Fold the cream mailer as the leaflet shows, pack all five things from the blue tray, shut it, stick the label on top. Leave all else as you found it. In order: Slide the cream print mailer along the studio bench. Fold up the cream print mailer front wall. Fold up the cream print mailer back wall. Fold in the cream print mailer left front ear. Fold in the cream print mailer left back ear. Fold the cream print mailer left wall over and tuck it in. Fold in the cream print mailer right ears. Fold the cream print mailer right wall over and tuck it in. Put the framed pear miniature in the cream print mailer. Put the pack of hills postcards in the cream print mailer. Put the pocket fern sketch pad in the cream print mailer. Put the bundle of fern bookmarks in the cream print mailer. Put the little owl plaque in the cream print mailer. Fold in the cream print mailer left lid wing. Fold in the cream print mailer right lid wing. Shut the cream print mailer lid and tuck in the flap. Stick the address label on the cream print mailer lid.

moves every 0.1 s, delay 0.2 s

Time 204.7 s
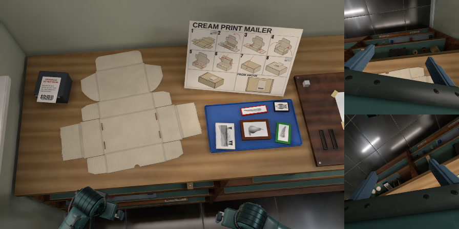C567 R550775275500600500404501527110e612741239 L444782286500600500404501527110e407746223

hold
R500498500 L500498500
R500493500e500493500 L500493500e500493500
R500487500e500486500 L500487500e500487500
R500481500e500481500 L500481500e500481500
R500477500e499478500 L500477500e501477500
R500475500e499477500 L500475500e501476500
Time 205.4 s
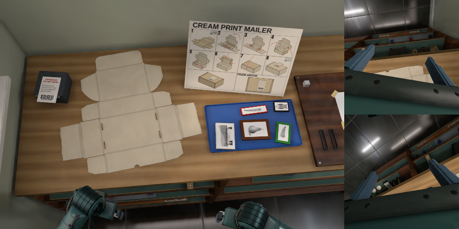C567 R550771275501600500404501527110e612737239 L444778286500600500404501527110e408743223

R500476500e499478500 L500476500e501477500
R500478500e500479500 L500479500e500479500
R500480500e500480500 L500480500e500479500
R500481500e500480500 L500480500e500480500
R500480500e500480500 L500480500e500480500
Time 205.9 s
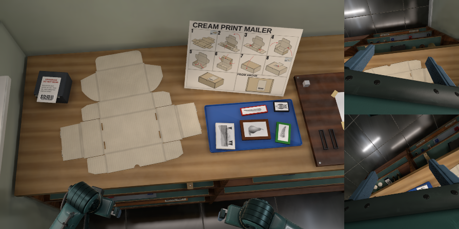C567 R550758275500600500404501527110e611725239 L444765286500600500404501527110e408731223

R500480500e500480500 L500481500e500480500
R500481500e500481500 L500481500e500481500
R500483500e500482500 L500482500e500482500
R500482500e500482500 L500482500e500482500
R500482500e500482500 L500482500e500482500
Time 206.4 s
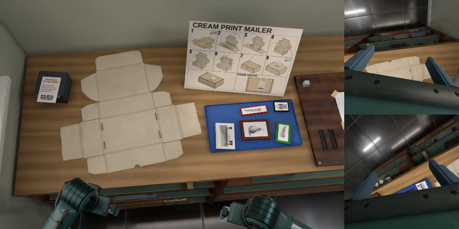C567 R550747275501600500404501527110e611714239 L444754286500600500404501527110e408720223

R500482500e500482500 L500482500e500482500
R500485500e501483501 L500485500e499484500
R500491500e502487501 L500491500e498489501
hold
hold
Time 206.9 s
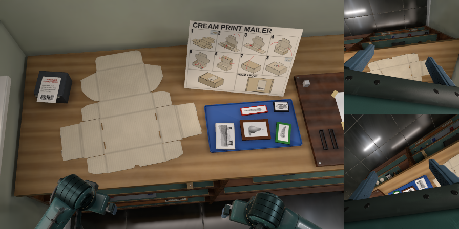C567 R550738275500600500404501527110e612704239 L444745286500600500404501527110e408710223

hold
hold
hold
hold
L499500502501500500500
L497502506503499500500
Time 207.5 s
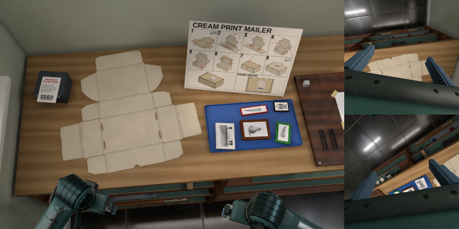C567 R550738275500600500404501527110e612703239 L444745286500600500404501527110e407709223

L495504511505498499500
L493505516508498499500e498505497
L491506521510498500500e498506498
L489506526512498500500e498509500
L487507531514498500500e497513500
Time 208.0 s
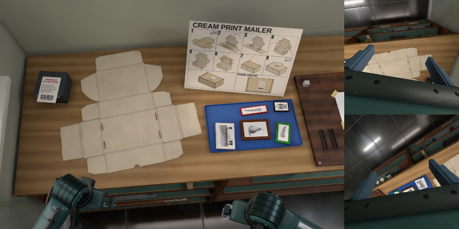C567 R550738275501600500404501527110e612703239 L442747292501600509403499524110e407711223

L484506536517498501500e497516500
L483506539519498502500e497517500
L483505542520499503500
L483503545522500504500
L484501548523502506500e500523506
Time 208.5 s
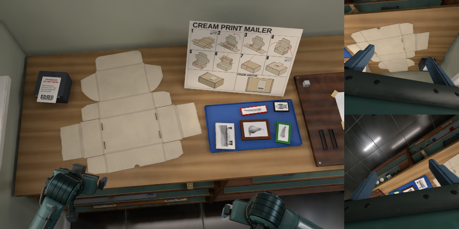C567 R550738275500600500404501527110e612703239 L433750310498592538402491519110e405718223

L488497550524504507500
L493493550526506509500e503524511
L501488550527508512500e504519511
L510483549527511514500e506517514
L521479547528514516500e509517518
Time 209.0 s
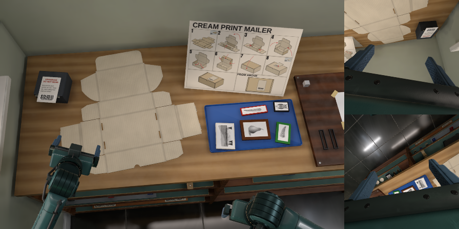C567 R550738275500600500404501527110e612703239 L426749337491566574406469516110e406731227

L533475543528516518500e511515520
L548472537528519521500e513514521
L559470530528521523500e515512523
L563478524526521523500e517511524
L560490520522520522500e518510523
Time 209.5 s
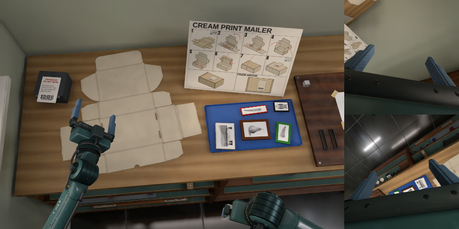C567 R550738275501600500404501527110e612703239 L443737360503519598429432516110e411740237

L559502516518519522500e520508524
L561511511515519524500e521508523
L565519506513521525500e522505523
L566526501511522527500e522501522
L566533496509523529500e523500521
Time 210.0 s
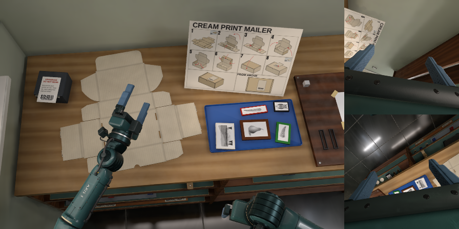C567 R550738275501600500404501527110e612703239 L475736370538494592471405505110e422745250

L562540491507523530500e524499521
L555545488505522531500e524497520
L546548487504521532500e523495517
L536551487502520533500e524493517
L525551487501518533500e522491515
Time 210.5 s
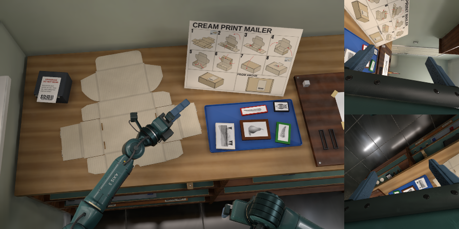C567 R550738275501600500404501527110e612703239 L509756367572514568526404493110e434745262

L514548489500516533500e521490512
L503544492500513532500e521489513
L495539495500511531500e519490509
L488533497500509530500e519491510
L483526499500507528500e516491507
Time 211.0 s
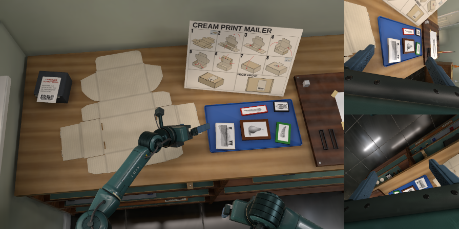C567 R550738275501600500404501527110e612703239 L519783361567559546573436476110e447741270

L480518502500505526500e516491507
L479513503500504524500e515491506
L480508504500503521500e514492505
L481504505501501518500e512493505
L483502504501501515500e508495502
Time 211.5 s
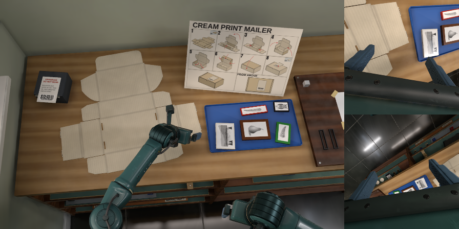C567 R550738275501600500404501527110e612703239 L510795361535585539592478467110e455736274

L486500503501501512500
L491500502500500508500
L494500502500499505500
L497500501500500502500
hold
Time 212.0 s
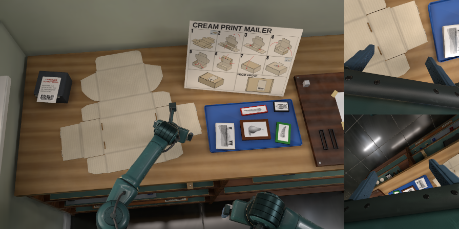C567 R550738275501600500404501527110e612703239 L502796363515591539594499465110e460733275

hold
hold
R501501501500502500500
R501502504501505501500
R502504507501509501500
R504507510501514501500
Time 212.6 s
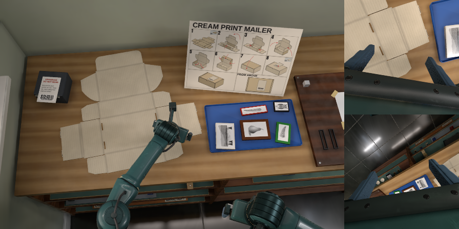C567 R550738275500600500404500529110e612703239 L502795363515591539594500465110e460733275

R506509513502518502500
R507510515502521502500
R508512517502525502500
R510515520503528503500
R513517522503531504500
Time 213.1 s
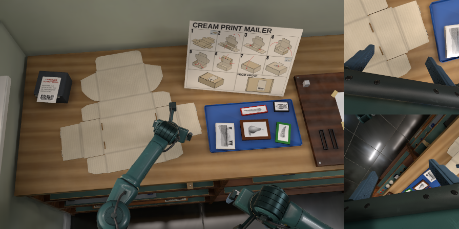C567 R553743282498600503419496558110e614705239 L502795363515591539594500465110e460733275

R515518524503534504500e507512501
R516520525504537504500e507513501
R519522525504538505500e509513500
R522523526504540506500
R524523526504541506500
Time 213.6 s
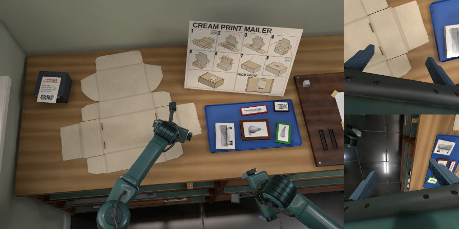C567 R560753295496599512471488595110e617710239 L502796363515591539594500465110e460733275

R526525525504541506500
R527526524505541506500
R528526522505541506500
R530526520505540507500
R530526519506539507500
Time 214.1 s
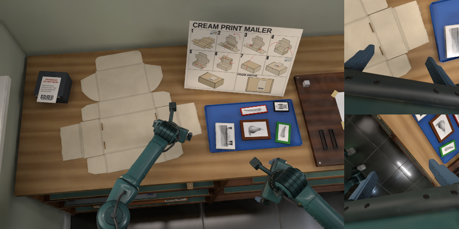C567 R574767309498597522547481586110e622718239 L502795363515591539594500465110e460733275

R531526517506537507500
R530524514506535507500e508510497
R529523512506533507500e508507496
R528522511506530506500
R526521509506528506500
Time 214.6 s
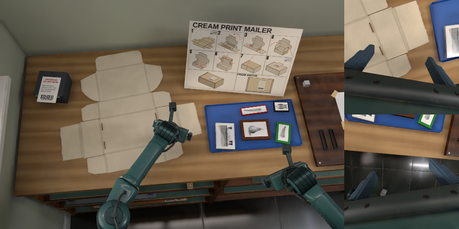C567 R591781318505595532594485532110e627725237 L502795363515591539594500465110e460733275

R524518507506525506500
R522516505505522505500
R519514504505519504500e504503498
R516512503504515503500
R513509502503512503500
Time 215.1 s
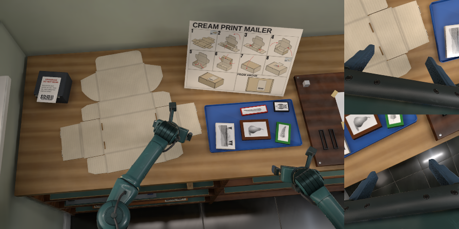C567 R604791322512592538598495483110e631730235 L502796363515591539594500465110e460733275

R509507501502509502500
R506504501502506501500
hold
hold
hold
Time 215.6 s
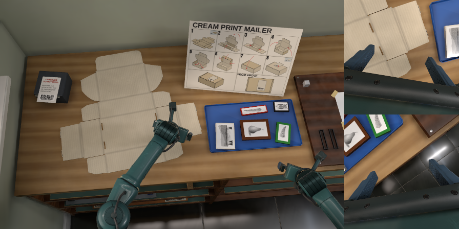C567 R609795323515591540594500465110e632732234 L502796363515591539594500465110e460733275

B503500503
R500500500 B510502513
B521504527
B532506541
B541508552
L500501501 B547510561
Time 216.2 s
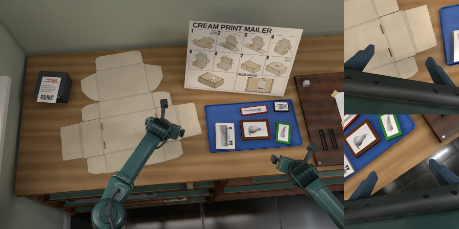C567 R601795334513590541596500471110e630732243 L492795367512591540596500470110e457733277

B552512568
B555513572
B556513573
B554512570
B550511565
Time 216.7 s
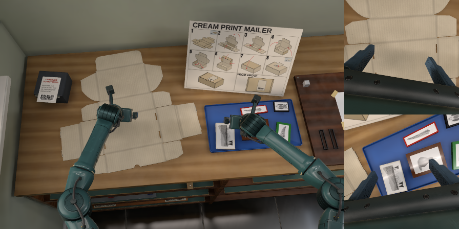C567 R559795375502591542600500495110e610732291 L445795380502591542600500495110e434733284

B544510557
B536508547
B526505535
R501499499500500501500 B516503522
hold
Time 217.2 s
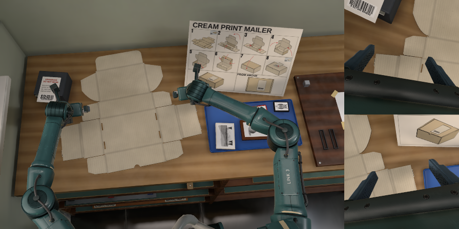C567 R514796401493591542599499517110e580732333 L401796381493591541599500517110e410733285

hold
hold
hold
hold
R500509501500500500460 L500509501500500500460
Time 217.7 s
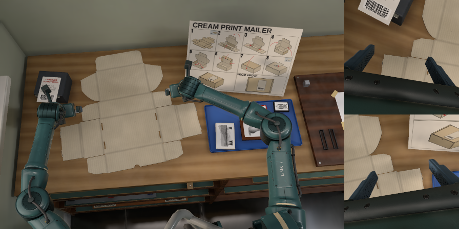C567 R509795403492591542598500520110e575732339 L397795380492591541598500519110e407733284

R500517502500500500460 L501516502500500500460
R500522502500500500460 L501520503500499500460
R500521502500500500460 L500520503500499500460
R500521502500500500460 L500520502500500500460
R500521502500500500460 L501520502500500500460
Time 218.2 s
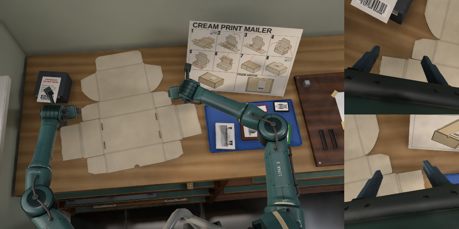C567 R509803404491591541598500520082e574735339 L397802382492591541598500520085e409736285

R500521502500499500461 L501520502500499500460
R500520503 L501519503500499500468
R500520502 L500519503
R500520502 L501519502
R500517501 L500517501
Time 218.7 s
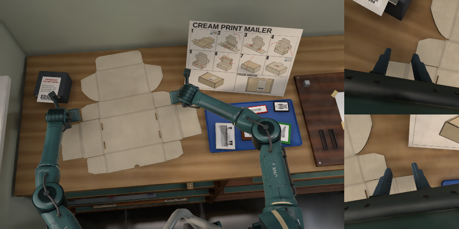C567 R509814405491591541598500520037e571742338 L397813383491591541598500521040e413743289

R499513501 L500513501
R500509500 L501509500
R499506498 L502505499
R498502493 L503503495
R498501487 L505502489
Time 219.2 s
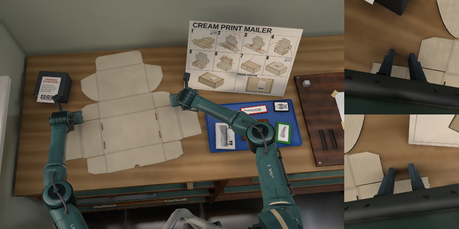C567 R508822405491591541598500520030e568746337 L397821383491591541598500521031e418748291

R502501477500502499500 L505502482500501500500
R506501469500503499500 L505503477499503500500
R507501466500503500500 L505503475499503500500
R507502465499503500500 L505503474499503500500
R506502465499503500500e517495499 L504503474499503500500
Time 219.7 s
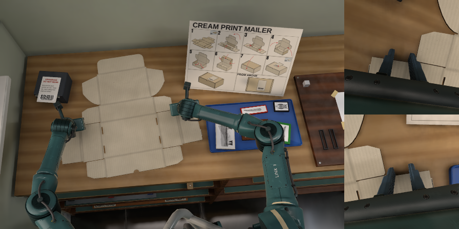C567 R509822394493590542598500518030e574745338 L400820376492590542598500519031e408745284

R506502465499503500500e515494499 L504504475499503500500
R507502465498503499500 L505504475499504500500
R507502465498503499500 L505504475499504500500
R506502465499503500500 L504504475499503500500
R506501467499503500500 L504502477498503500500
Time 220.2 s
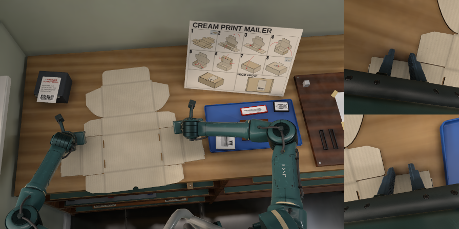C567 R513822375495591542599500512030e583742337 L403820363494590543599500514031e398742272

R504492481 L501494487498502500500
R500482495 L500483496499503501540
R486477490497500500500 L511471492499512505540e494482493
R472480476493500499500 L524468480498521510537
R462488471492500499500e466496505 L531473471498526512500
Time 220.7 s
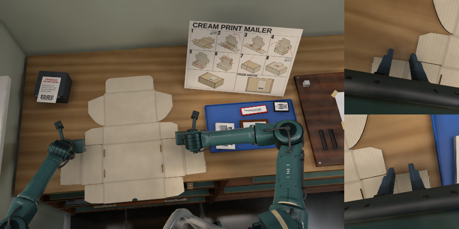C567 R515817364496591541600500509030e588741337 L405815356496590543600501507039e393739265

R457498473491500499500e459501503 L533482466498527512500
R455506476491500499500e455508500 L535490464499527512500
R455509478492500499500e455511497 L536497462499527512500
R454510478492500500500e455511494 L536499461498527512500
R457510479492500500500 L535500461498526512500
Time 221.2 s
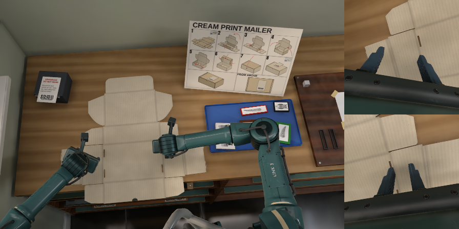C567 R493814350498596526600499509030e569741338 L423804339496590543588523460072e389730255

R474511488495500500500 L535500461498526512500
R492512497 L536501462498527512500
R500513500 L536506463498527512500e503500509
R501512501e500503499 L536512465499526512500e506503517
R500508500e500503499 L534521469499526512500e510510526
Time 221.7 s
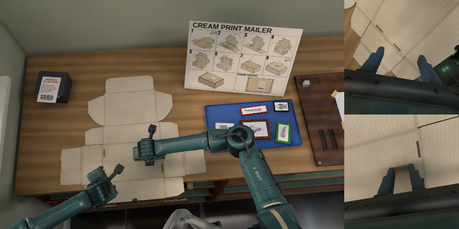C567 R479820343499599517600499509030e552747335 L442805317496591542550538422072e388730252

L531527474498525511500
L518518486499515506500
L506506496500505502500
hold
hold
